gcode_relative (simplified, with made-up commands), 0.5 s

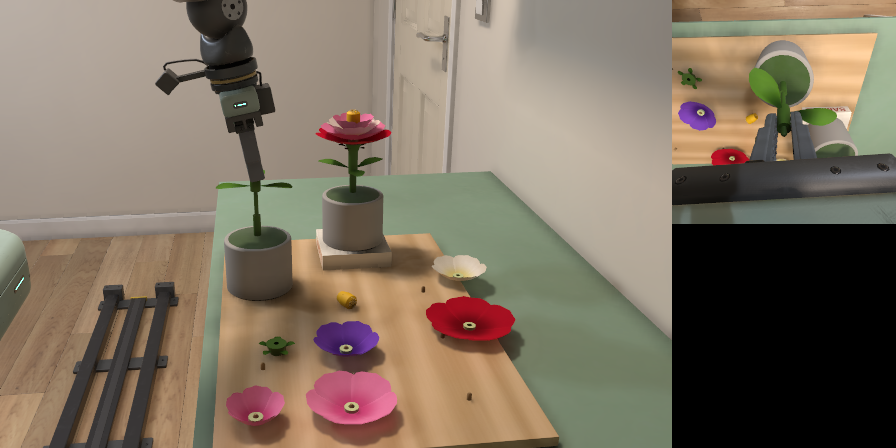R 454 202 975, 17 1 -98, -7 100 0, 14. Base. Camera 455 -760 1275, 11 92 -37, 99 -12 0

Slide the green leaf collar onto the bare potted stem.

G91 G1 X-0.2 Y-0.6 Z-33.7 A0.0 B0.0 C0.0 S11.8
